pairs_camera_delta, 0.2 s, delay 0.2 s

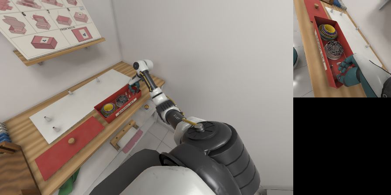R -88 -52 765, 9 69 72, -100 6 7, 11, tips 15 34 125, 24 60 126, 7 59 125, -10 42 61, -22 40 56. Base. Camera 608, 2 -66 -75

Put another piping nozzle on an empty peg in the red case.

position x=+1 y=-21 z=-23 grip=-1 thumb thumb_x=+0 thumb_y=+0 thumb_z=+0 index index_x=+0 index_y=+1 index_z=+0 middle middle_x=+0 middle_y=+0 middle_z=+0 ring ring_x=+0 ring_y=+0 ring_z=+4 little little_x=+0 little_y=+0 little_z=+3
